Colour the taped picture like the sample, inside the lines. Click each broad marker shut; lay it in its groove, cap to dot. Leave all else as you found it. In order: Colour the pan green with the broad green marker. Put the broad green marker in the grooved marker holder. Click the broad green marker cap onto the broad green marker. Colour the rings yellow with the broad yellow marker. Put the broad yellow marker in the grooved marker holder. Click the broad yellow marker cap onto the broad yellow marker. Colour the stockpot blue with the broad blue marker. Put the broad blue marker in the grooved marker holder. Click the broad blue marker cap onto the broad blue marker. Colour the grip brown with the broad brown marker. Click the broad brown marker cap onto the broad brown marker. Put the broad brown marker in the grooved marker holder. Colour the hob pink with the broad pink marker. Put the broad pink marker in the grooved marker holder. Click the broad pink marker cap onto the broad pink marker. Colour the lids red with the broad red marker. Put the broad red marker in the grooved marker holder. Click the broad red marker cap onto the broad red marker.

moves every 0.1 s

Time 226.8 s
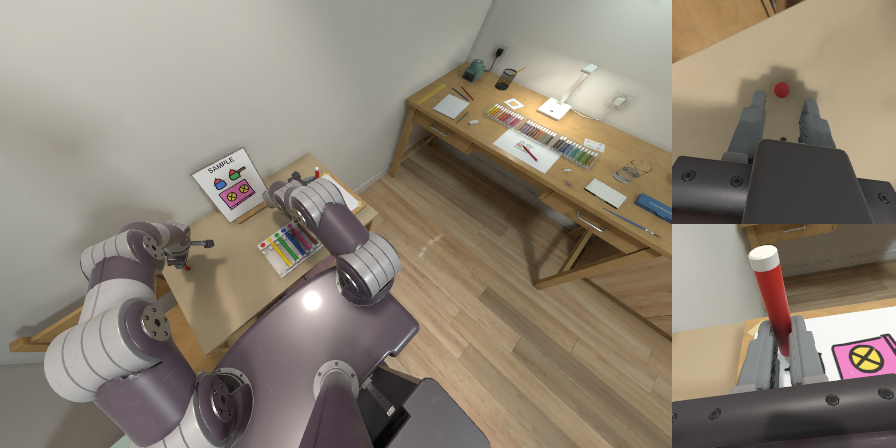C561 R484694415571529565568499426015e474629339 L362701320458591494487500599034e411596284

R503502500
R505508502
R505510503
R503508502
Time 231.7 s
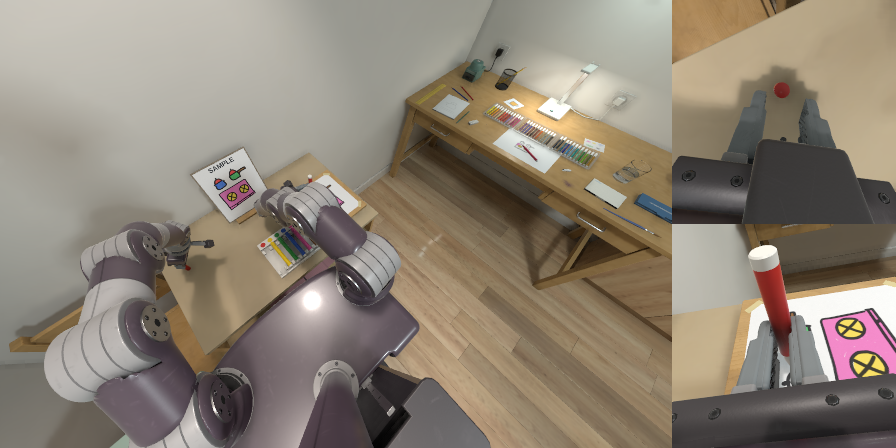C561 R476696406571529565568499426015e470630334 L362701320458591494487500599034e411596284

R497503495
R500504498
R501503499
hold
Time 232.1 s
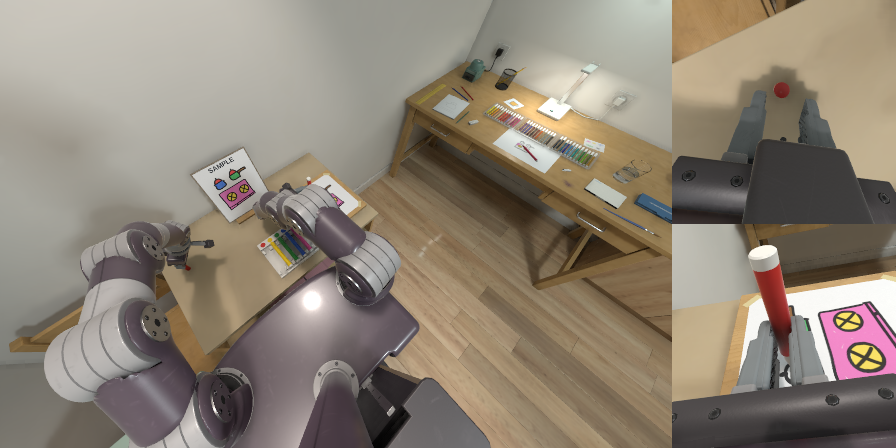C561 R475698405571529565568499426015e469632334 L362701320458591494487500599034e411596284

hold
R498500496
R495500494
R494500495
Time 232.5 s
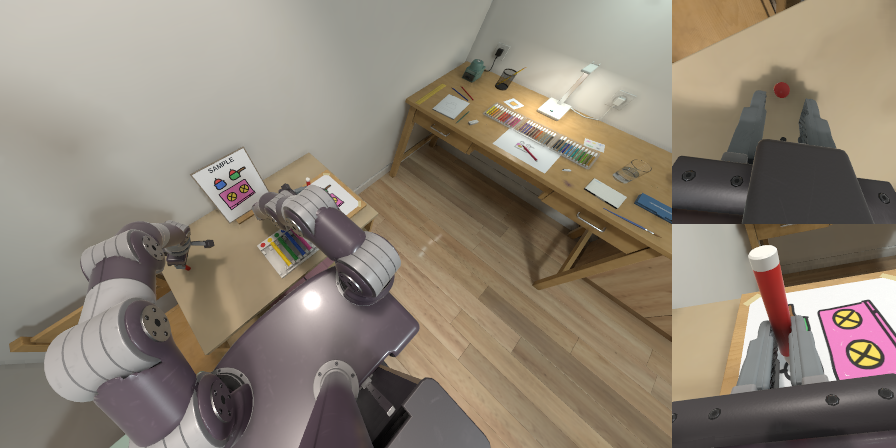C561 R475698404571529565568499426015e468632333 L362701320458591494487500599034e411596284

R496500497
R501500501
R505500505
R506500504
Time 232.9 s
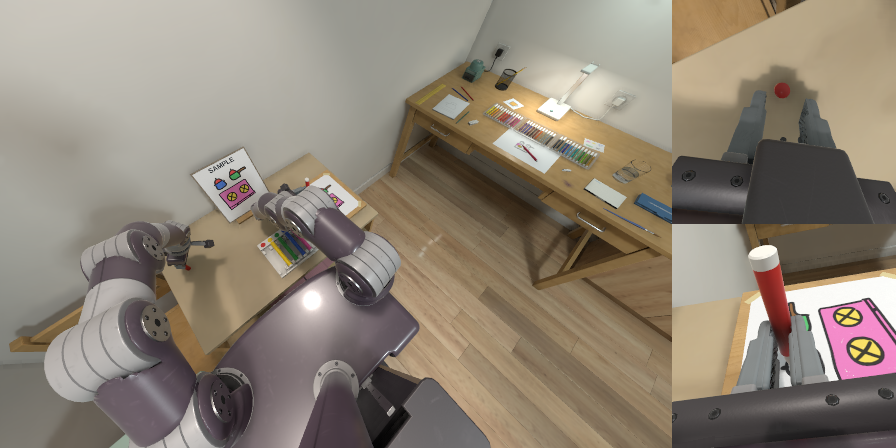C561 R474698404571529565568499426015e468632334 L362701320458591494487500599034e411596285

R505500500
R503500496
R500500493
R497500491
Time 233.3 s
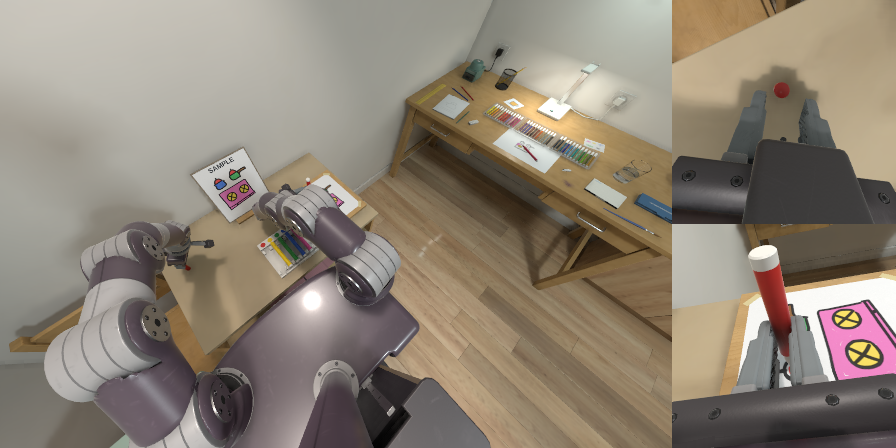C561 R475698403571529565568499427015e468632333 L362701320458591494487500599034e411596284

R495500491
R495500495
R497500499
R499500503
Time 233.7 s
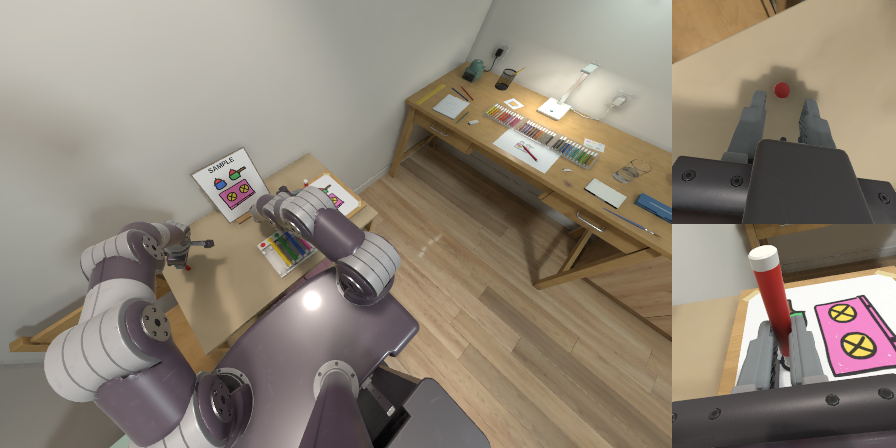C561 R473698402571529565568499426015e467632332 L362701320458591494487500599034e411596284

R500500507
R502500508
R504500508
R507500506
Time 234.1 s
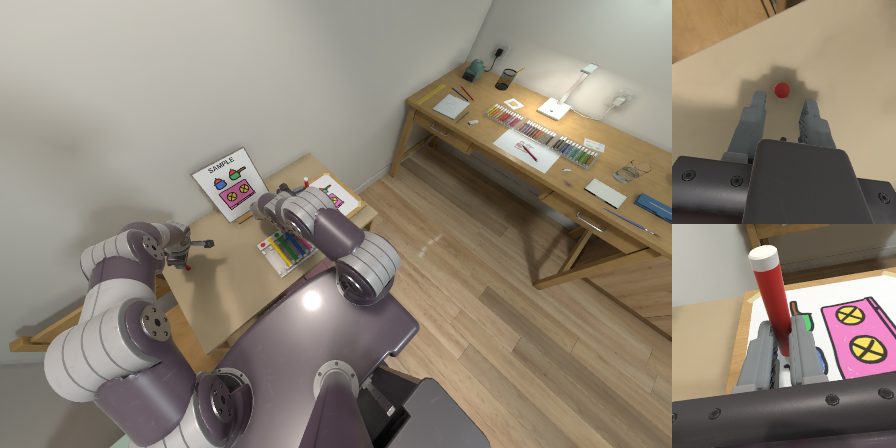C561 R473698405571529565568499426015e468633333 L362701320458591494487500599034e411596284

R510500503
R510500500
R509500498
R505500497
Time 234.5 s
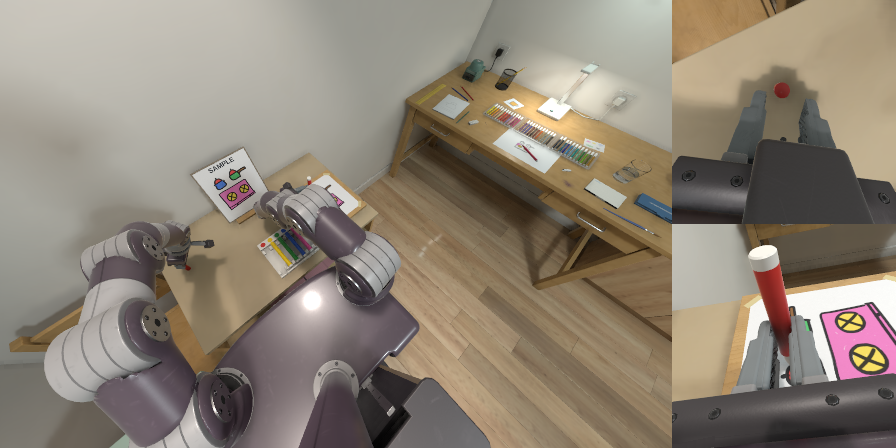C561 R476698406570529565568499427015e469631334 L362701320458591494487500599034e411596284

R501500496
R497500494
R494500493
R493500493
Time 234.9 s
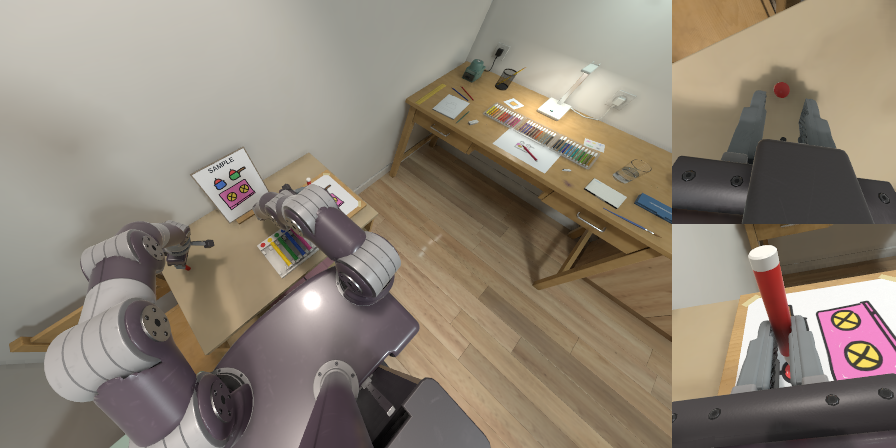C561 R475698404571528565568499426015e469632333 L362701320458591494487500599034e411596284

R494499495
R497495497
R499491499
R501492499
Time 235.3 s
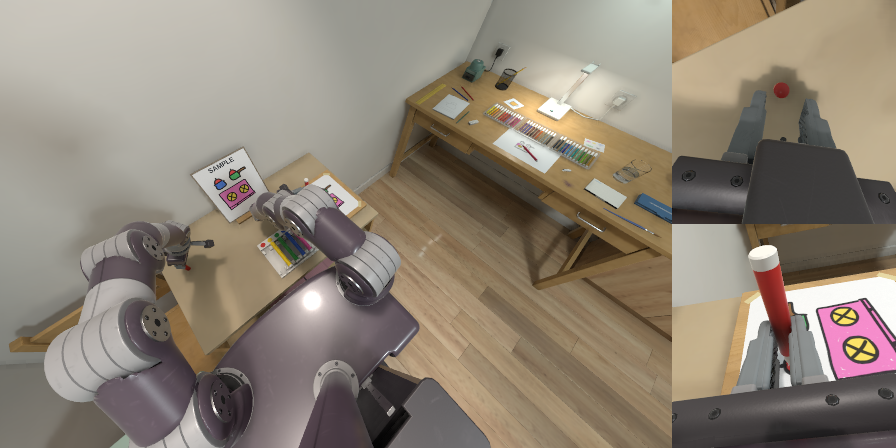C561 R473696402570529565568499427015e468630332 L362701320458591494487500599034e411596284

R501496499
hold
hold
hold
hold
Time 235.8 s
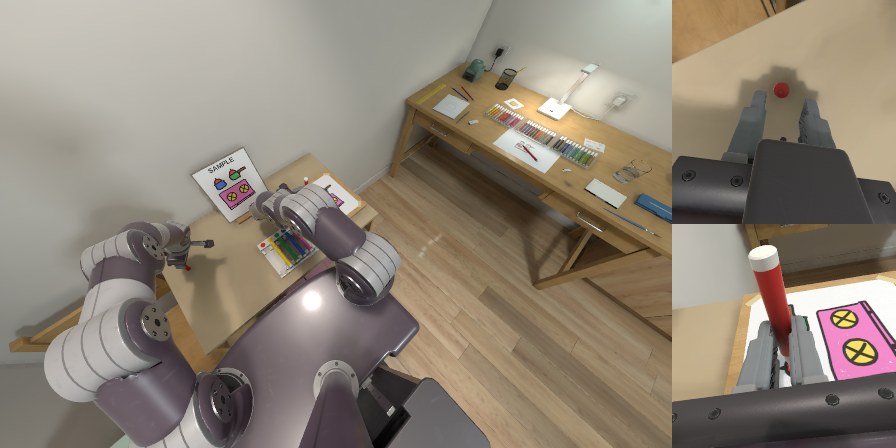C561 R473696402571529565568499426015e468629332 L362701320458591494487500599034e411596284

R502498499
hold
hold
hold
R501491499
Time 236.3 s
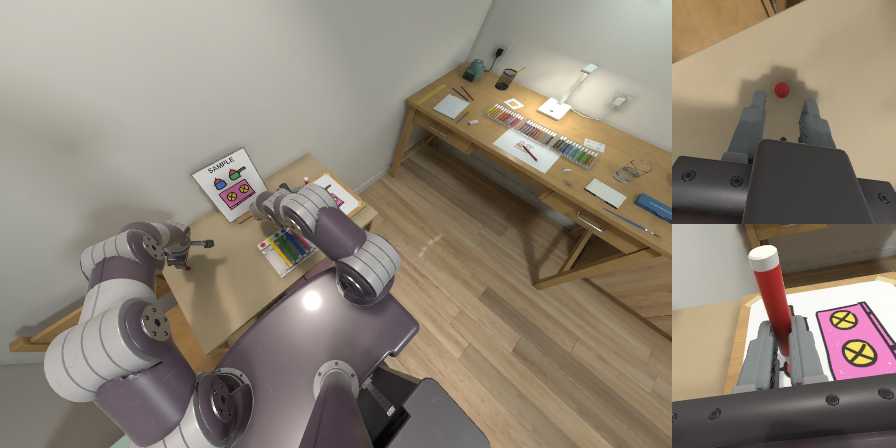C561 R473695402571529565568499426015e468629332 L362701320458591494487500599034e411596284

R501483499
R501479499 L501499499
R501479499
R501486499
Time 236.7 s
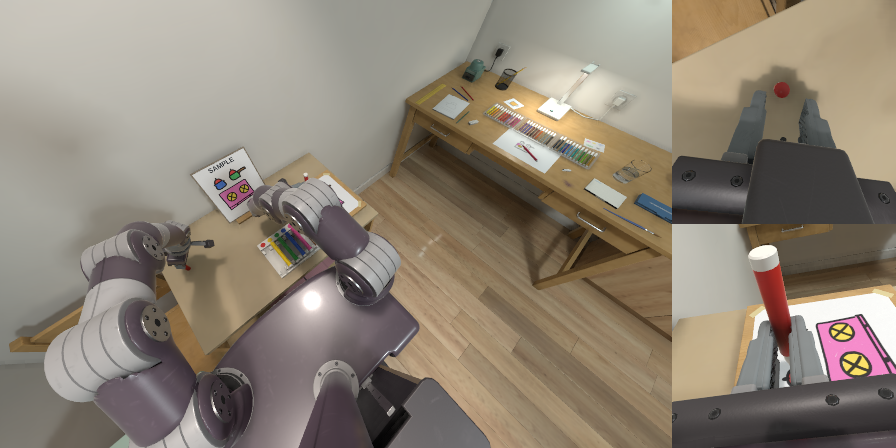C561 R474688402570529565568499427015e468621332 L362701320458591494487500599034e411596284

hold
hold
R500499499
L500501499
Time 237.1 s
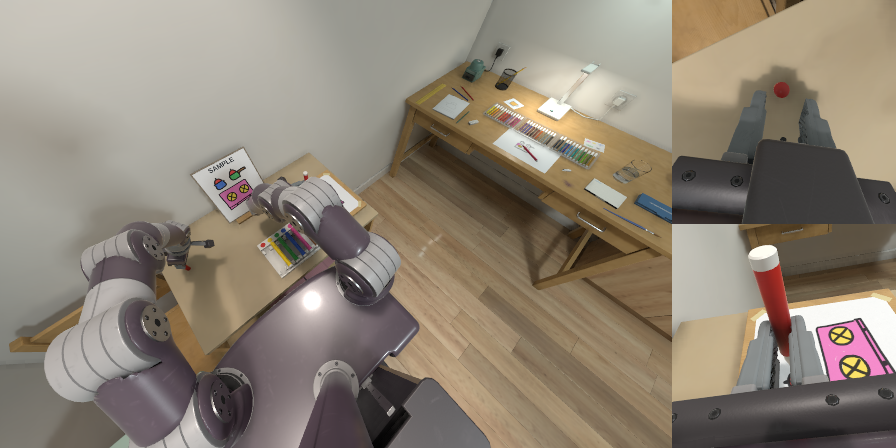C561 R474687402571529565568499426015e468620332 L362701320458591494487500599034e411596284

L496510498
L492520497
L490523497
L491519497
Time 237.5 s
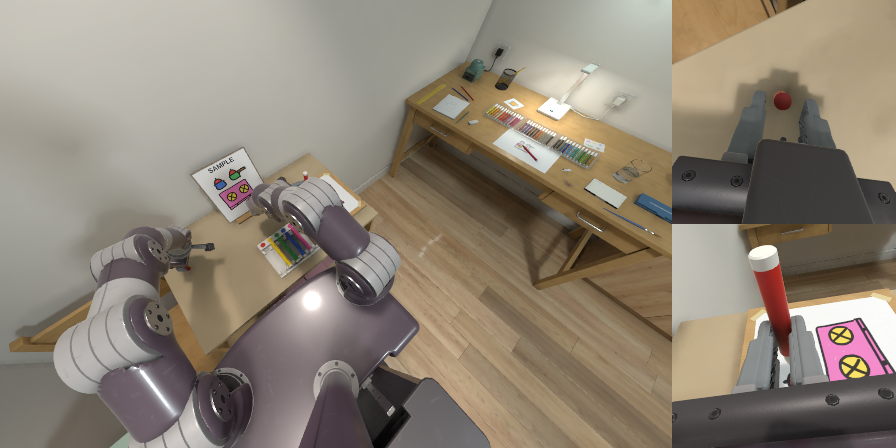C561 R473687402571529565568499426015e468620332 L359708319458591494487501599034e409603285

L493516497
L495512499
L498507499
hold
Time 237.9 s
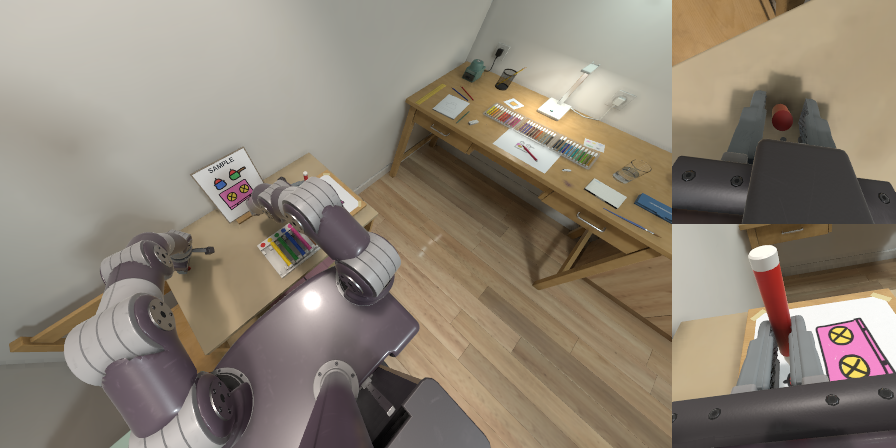C561 R474687402571529565568499426015e468620332 L357714319458591494487500599034e407609285

hold
L501499499500500500466
hold
hold
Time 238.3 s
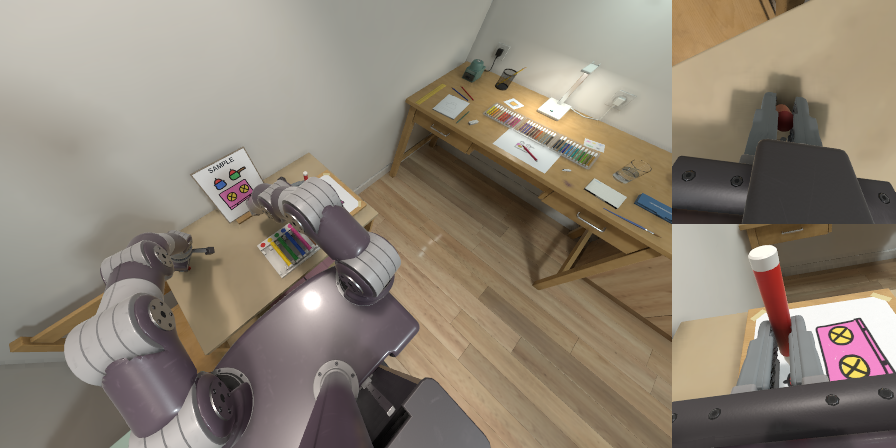C561 R473687402571529565568499426015e468620332 L357714319458591494487500599016e407609285

hold
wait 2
R495497491497495489500 L502487501502502500500
R489495482494489478500 L506476506505505500500
R485494475492486470500 L513471518512514501500
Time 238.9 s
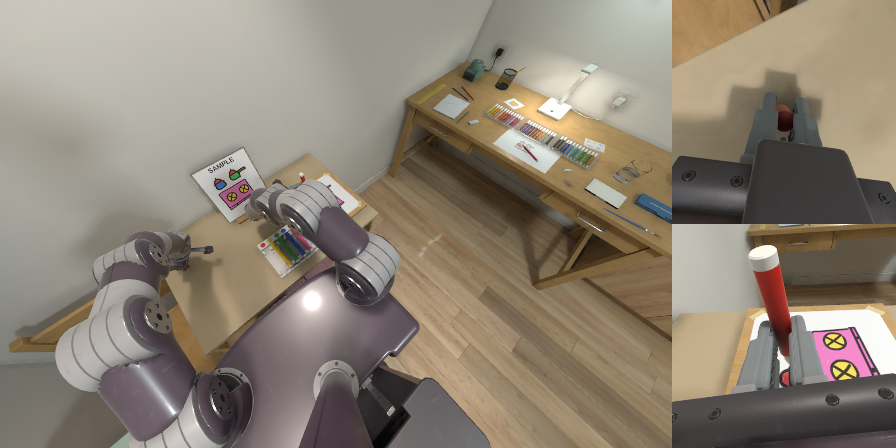C561 R471686398569521569572485432015e466622329 L358709320458591499491497600016e408603283

R484494474492486467500 L523472529519523501500
R483495474492487466500 L530472534523528500500
R483495475491489465500 L534472534522530498500
R483496476491490465500 L537470530517532493500
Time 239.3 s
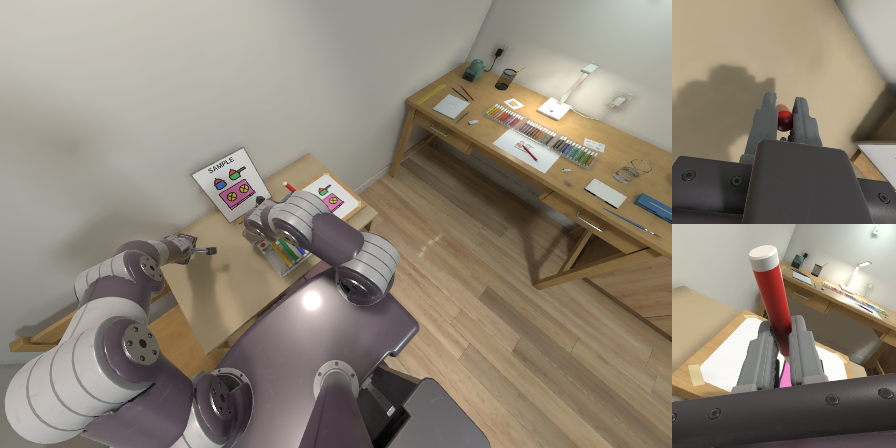C561 R464684389561500579567447448015e460628321 L367699332462586535522471593016e415596273

R482497477491489465500 L539467526512534489500
R482497478491489465500 L542468523506535487500
R482497479492490465500 L545471521501535487500
R482498481492490465500 L548473519494535488500
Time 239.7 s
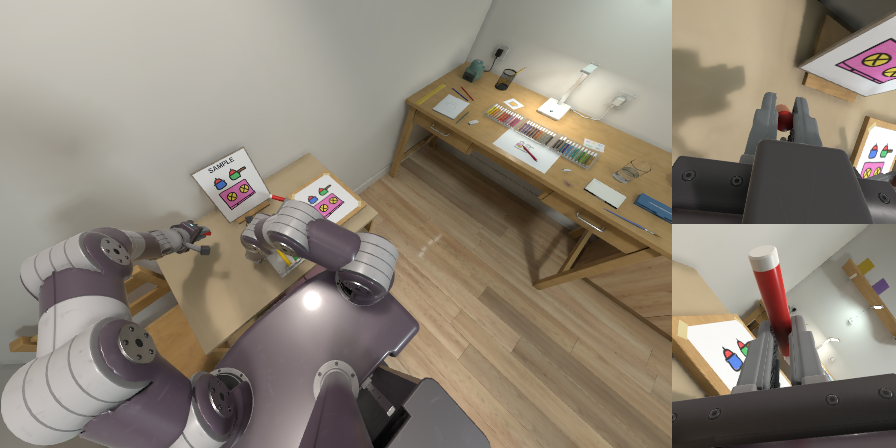C561 R456683379543484589535413467015e457631314 L384686344499582558557453568016e409581278

R483499481491489465500 L549474516489535490500e501493520
R484499482491489465500 L548475513485534491500
R484499482492489465500 L545477510484532492500
R485500483493489465500 L540484506486527493500
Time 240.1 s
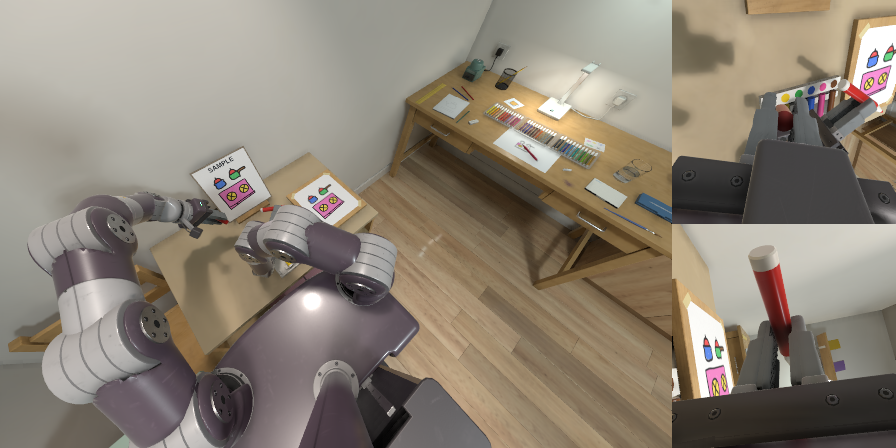C561 R447682370514479597483403482015e455628307 L406673351539587530579452538016e412579287

R485502483494488465500 L533492503490521494500
R485501483495488465500 L520496501495512496500
R486501483495489465500
R487502483496489465500
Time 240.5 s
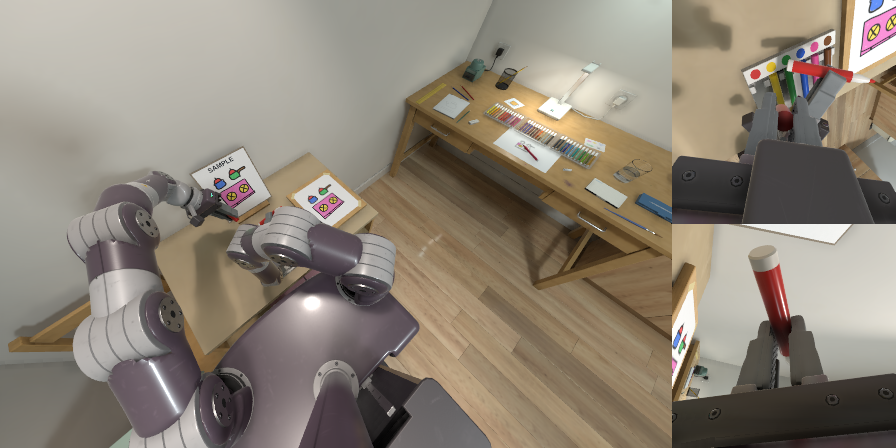C561 R440684362487488598438423482015e453623302 L415671352548587513582450527016e414584291

R487503483497488465500 L501499499500500500500
R488503484498488464500
R489503484499488465500 L501500500
R489503483500487465500
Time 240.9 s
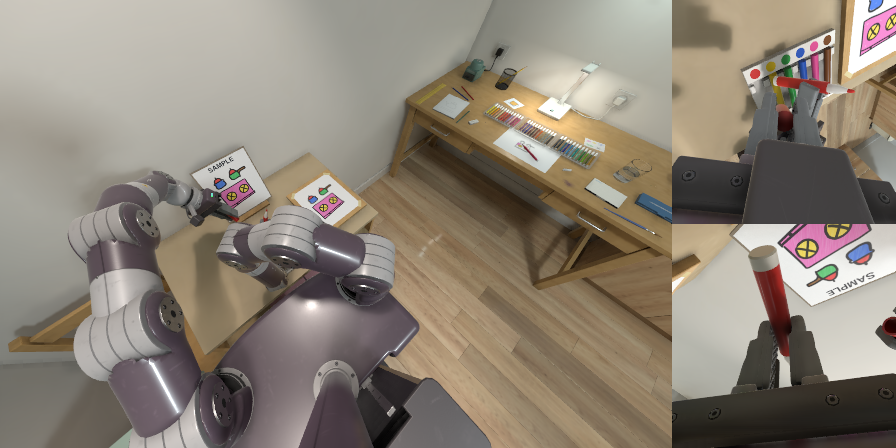C561 R435685356469501595413458472015e452615300 L415671352549587512582450527016e414585292

R489503483501486465500
R489503483502485466500
R489503483503484467500
R491503485503484470500
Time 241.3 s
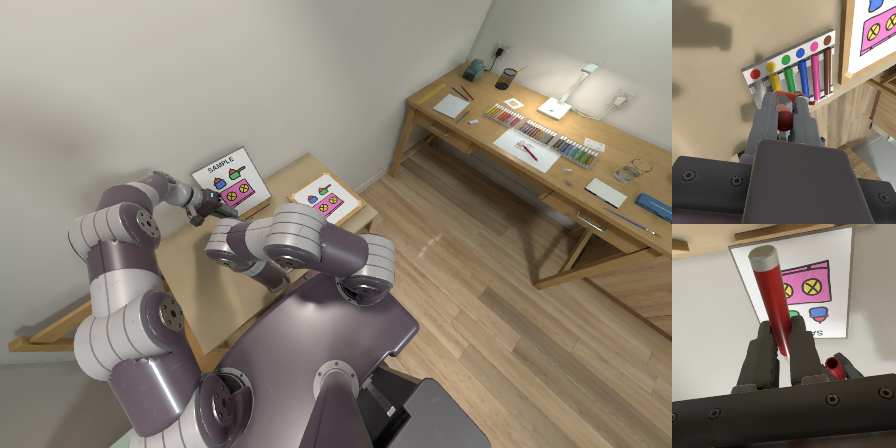C561 R430687348453521586414512450015e451606298 L415671352549587512582450527016e414585292

R493503487503486476500
R496502492502491486500
hold
hold
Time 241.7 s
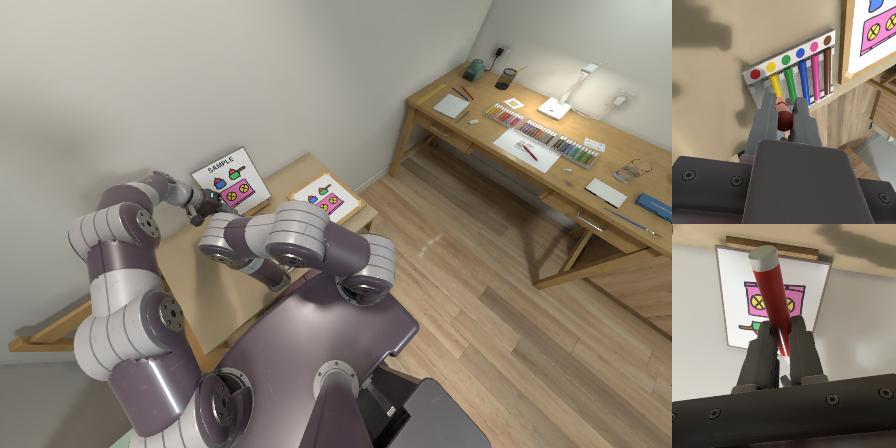C561 R427688344447531579427532439015e451602298 L415671352549587513582450527016e414585292

L507503497
L512508494
L512509494
L509508495
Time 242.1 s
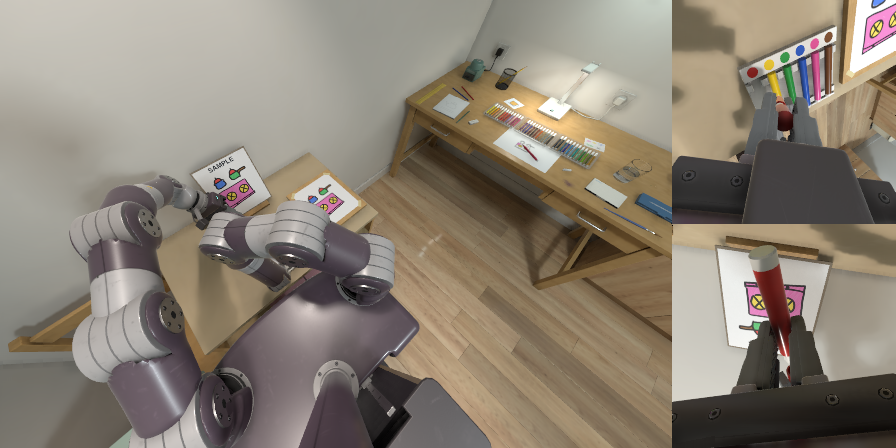C561 R428688344448530579427532440015e451602298 L419674350548587513582450527016e415584292

L508508495
L507508496
hold
hold
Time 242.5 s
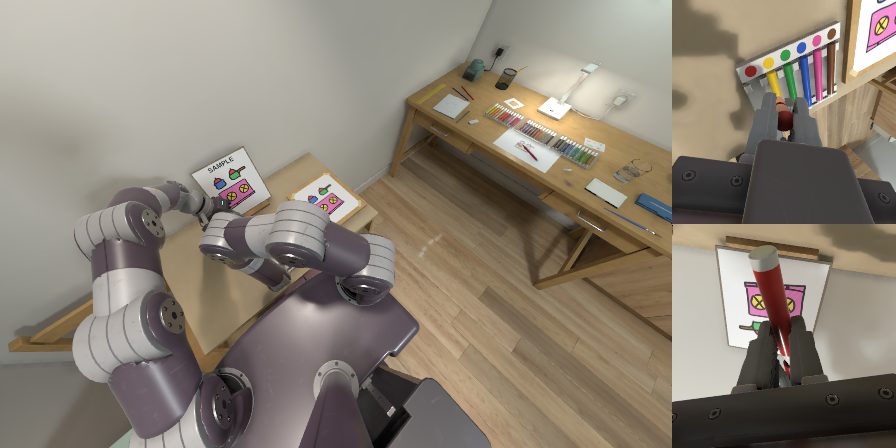C561 R428688345448530579427532440015e451602298 L421677349548587513582450527016e416584292

L501499499
hold
L502500499
L505504497
L508509495
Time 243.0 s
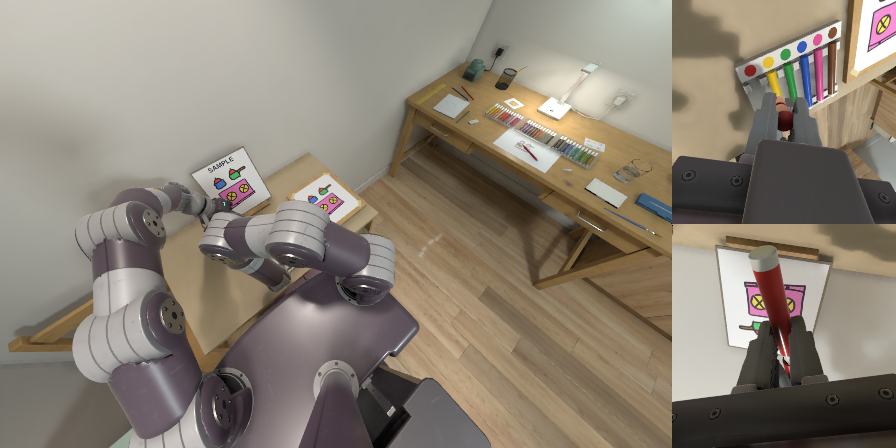C561 R428688345448530580427532440015e451602298 L422679348549587512582450527016e417584292

L509511495
L509510495
L508508496
L507508495
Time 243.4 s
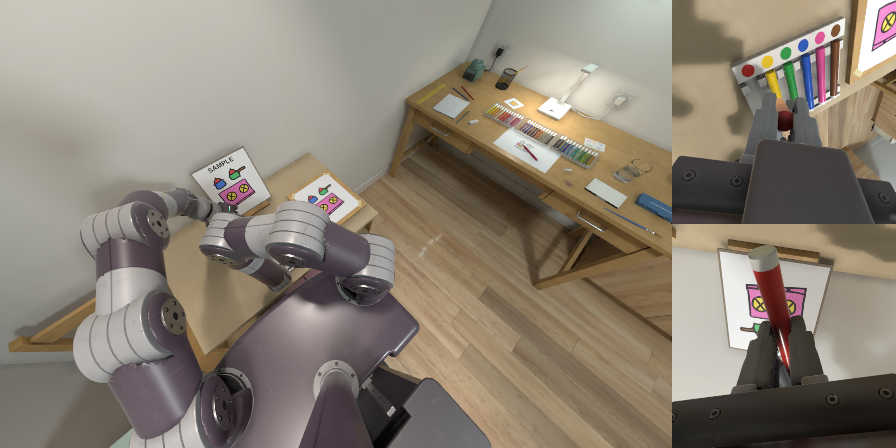C561 R428689344448532579427532440015e451602298 L425682347548587513582450527016e418585292

R498496500 L508510494500500499500
L509512494
L508511494
hold
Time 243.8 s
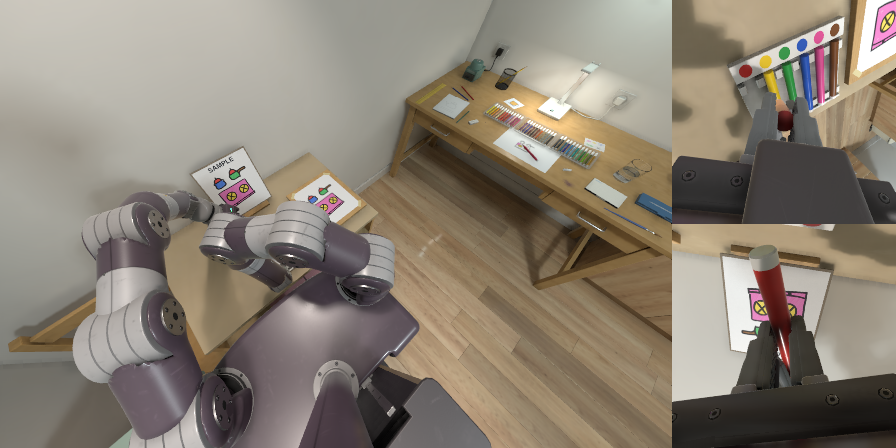C561 R429690344449533579427532440016e451603298 L426683347549586514582449527016e418585292

hold
L503504496
L500500498
L498496500
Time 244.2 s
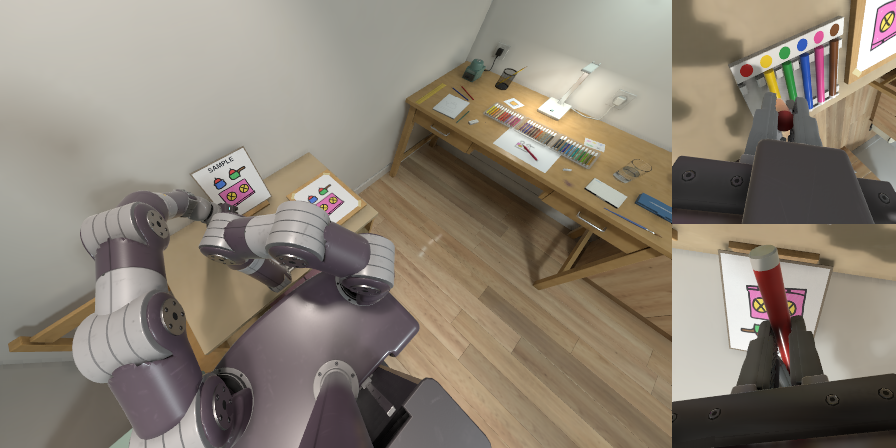C561 R428689344448532579427532440015e451602298 L425682347549586514582449527016e418585292

L496495500
L497496500
L499497500
hold
hold
